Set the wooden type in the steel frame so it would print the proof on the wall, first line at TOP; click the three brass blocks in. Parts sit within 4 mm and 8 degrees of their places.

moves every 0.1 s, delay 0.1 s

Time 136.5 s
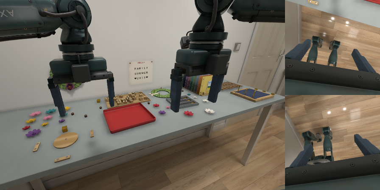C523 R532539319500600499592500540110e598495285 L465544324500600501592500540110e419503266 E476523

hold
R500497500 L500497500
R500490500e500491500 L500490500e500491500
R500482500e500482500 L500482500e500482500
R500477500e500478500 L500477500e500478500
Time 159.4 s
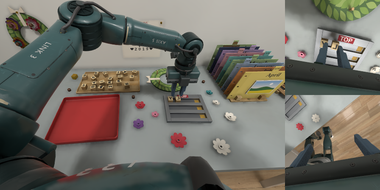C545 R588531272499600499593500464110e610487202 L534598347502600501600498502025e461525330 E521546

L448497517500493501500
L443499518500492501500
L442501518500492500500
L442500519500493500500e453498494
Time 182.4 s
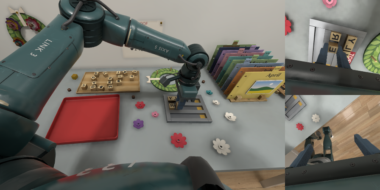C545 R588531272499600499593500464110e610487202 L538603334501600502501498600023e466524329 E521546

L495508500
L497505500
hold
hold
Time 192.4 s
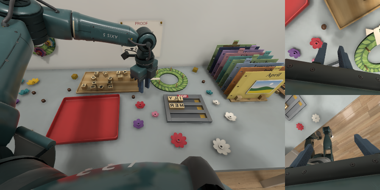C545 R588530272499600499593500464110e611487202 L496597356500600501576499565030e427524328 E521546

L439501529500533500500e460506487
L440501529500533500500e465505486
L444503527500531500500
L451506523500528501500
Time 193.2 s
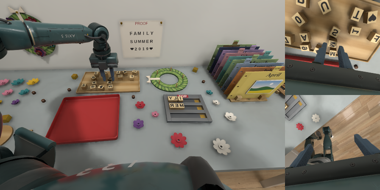C545 R588530272499600499593500464110e610487202 L459600373500600501600500503030e407530320 E521546

hold
hold
hold
L501506501
L502513501501501501500
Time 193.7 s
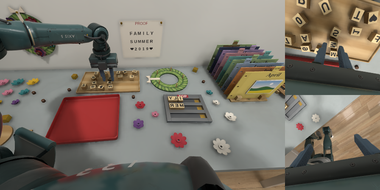C545 R588530272499600499593500464110e610487202 L459601373500600501600500504030e407530320 E521546

L501514500
L500511500
L500507500
L500504500500500499487
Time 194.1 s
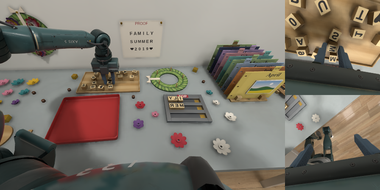C545 R588530272499600499593500464110e610487202 L459606373499600502600501503030e408532321 E521546

hold
L500500500
hold
hold
L500500500500500500493
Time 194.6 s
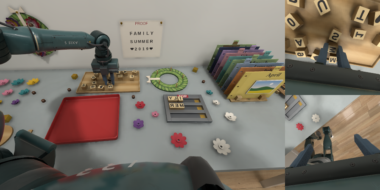C545 R588530272499600499593500464110e610487202 L460606373500600502600500503023e408532321 E521546

L500500500500500500504
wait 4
L500494500
L500487500
L502479500500499500500
L507476497500496501500e502487499
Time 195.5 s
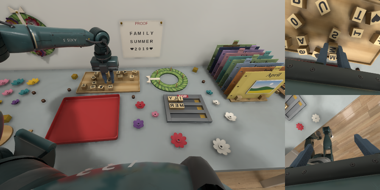C545 R588530272499600499593500464110e610487202 L460601373500600502600500503023e407530320 E521546

L520483491500490501500
L535493485500483500500
L548498480500477499500
L556500476500473499500
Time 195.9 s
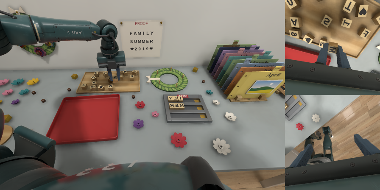C545 R588530272499600499593500464110e610487202 L474596367500600502596500527023e414526323 E521546

L560500474500471500500e538491514
L560500474500470500500e542491513
L559500475500470499500e544493511
L559500475500471499500e546494508
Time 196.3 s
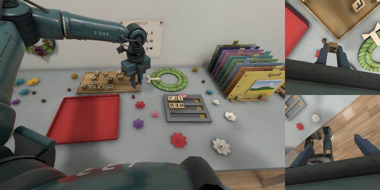C545 R588530272500600499593500464110e610487202 L501596355500600502575499566023e432523329 E521546

L560500474500470499500e549495505
L560500475500470499500e552497502
L559500475500471499500e553498498
L558500475500471499500
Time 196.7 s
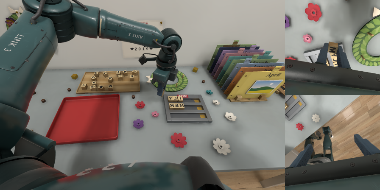C545 R588530272500600499593500464110e610487202 L527596344500600501539499592023e455521330 E521546

L555502477500472499500
L548503480500476500500
L532503486500484500500
L516502493500492499500
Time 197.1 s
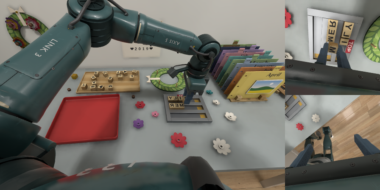C545 R588530272499600499593500464110e610487202 L548597335500600500505500600023e475523326 E521546

L506501498500497499500
hold
L500500500
hold
L499502500
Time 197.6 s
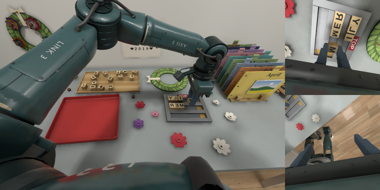C545 R588530272499600499593500464110e610487202 L549597334501600500502500600023e476523325 E521546

L499509500501499500500
L498516500
L496516500
L493511500
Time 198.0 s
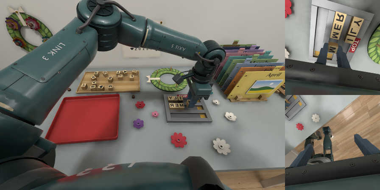C545 R588530272499600499593500464110e610487202 L549602334501600501501499600023e476526326 E521546

L494508500
L495507500
L497505500
hold
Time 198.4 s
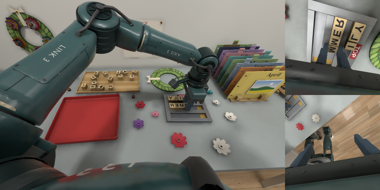C545 R588530272499600499593500464110e610487202 L546605334501600501501499600023e474526326 E521546

L499501500500500501500
hold
L499501500500500500510
L499501500500500500507
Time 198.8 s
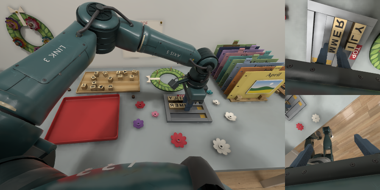C545 R588530272499600499593500464110e610487202 L546606334501600501501499600023e474527327 E521546

hold
hold
hold
hold
L500492500
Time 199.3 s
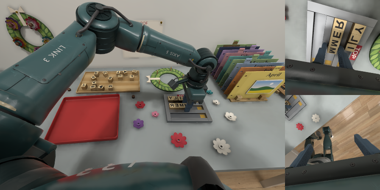C545 R588530272499600499593500464110e610487202 L546606334501600501501499600030e474527327 E521546

L500484500
L497480502500496500500
L492481505500490500500
L480488512500477500500e483485502
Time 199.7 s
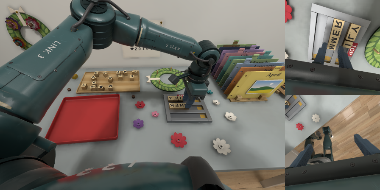C545 R588530272499600499593500464110e610487202 L544598335501600501494499600030e472522327 E521546

L469496519500465500500
L461499524500456500500
L458500525500452500500
L457500526500451500500
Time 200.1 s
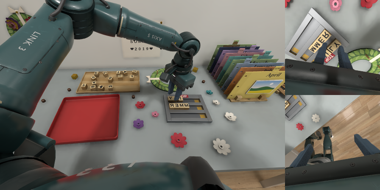C545 R588530272499600499593500464110e610487202 L528597345500600501436499577030e458517328 E521546

L457501526500450500500
L456500526500450500500e468491498
L456500525500450500500e468498499
L457500526500450500500e469505500
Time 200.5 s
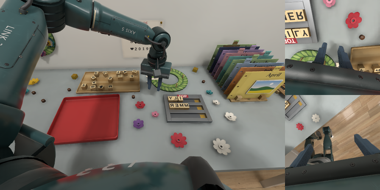C545 R588530272499600499593500464110e610487202 L509597357501600501401500511030e443515328 E521546

L457501526500450500500e466510499
L457500527500450500500e470509498
L457500526500450501500e472511497
L457500526500451501500e475510496
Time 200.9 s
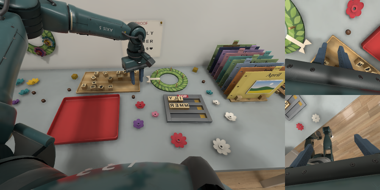C545 R588530272499600499593500464110e610487202 L490597369500600501422501438030e430520328 E521546

L457501526500451500500e479507496
L457500526500450500500e480510496
L457500526500450501500
L457501527500450501500
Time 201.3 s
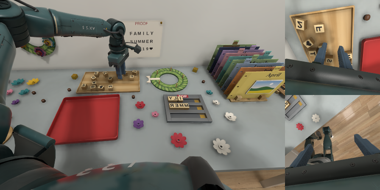C545 R588530272499600499593500464110e611487202 L470597381500600501487501401030e421524326 E521546

L458501526501451500500
L460503524501455500500
L465505521500460500500
L477505514500472501500
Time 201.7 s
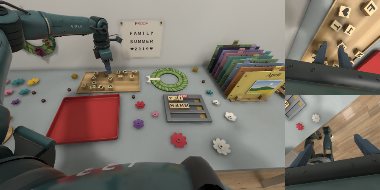C545 R588530272499600499593500464110e610487202 L453598392500600501554501416030e419527325 E521546

L488504507500486501500
L496502503500495500500
L499501501
hold
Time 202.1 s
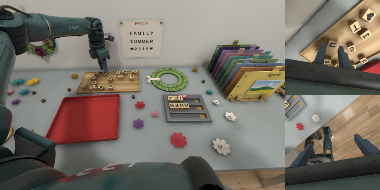C545 R588530272499600499593500464110e610487202 L449599394500600501565500424030e419528326 E521546

hold
L501507500501501501500
L501513500
L500514500
L500510500
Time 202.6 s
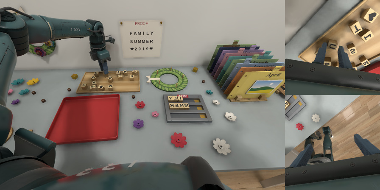C545 R588530272499600499593500464110e610487202 L450603394499600502564502423030e420529326 E521546

L500507500
L500504501500500500487
hold
hold
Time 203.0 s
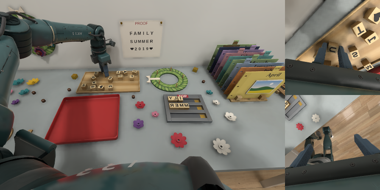C545 R588530272499600499593500464110e610487202 L450606394499600501564502423024e420530327 E521546

hold
hold
L500500500500500500493
L500500500500500500504
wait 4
L500494500
L501487499
